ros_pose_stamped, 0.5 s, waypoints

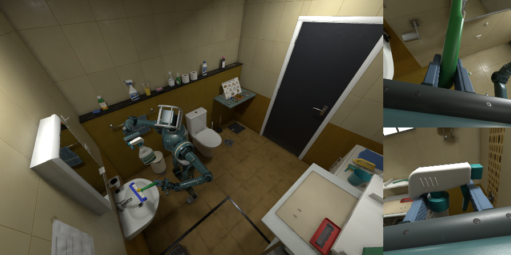R 377 195 670, -5 100 2, 100 5 4, 63. L 380 188 166, 72 -63 29, -47 -14 87, 23. Base. Camera 408 961 1374, -39 -64 -66, -82 57 -7
right_pose: {position: {x: 0.3768, y: 0.1948, z: 0.6702}, orientation: {x: -0.473, y: -0.515, z: -0.502, w: 0.508}}
right_gripper: {position: 0.0630}
left_pose: {position: {x: 0.3801, y: 0.1882, z: 0.1658}, orientation: {x: 0.580, y: 0.126, z: 0.481, w: 0.645}}
left_gripper: {position: 0.0232}
base: {forward: 0.0000, left: 0.0000, turn_left: 0.000}

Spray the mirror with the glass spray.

right_pose: {position: {x: 0.3762, y: 0.1939, z: 0.5560}, orientation: {x: -0.472, y: -0.514, z: -0.500, w: 0.513}}
right_gripper: {position: 0.0604}
left_pose: {position: {x: 0.3799, y: 0.1880, z: 0.1664}, orientation: {x: 0.579, y: 0.123, z: 0.483, w: 0.645}}
left_gripper: {position: 0.0008}
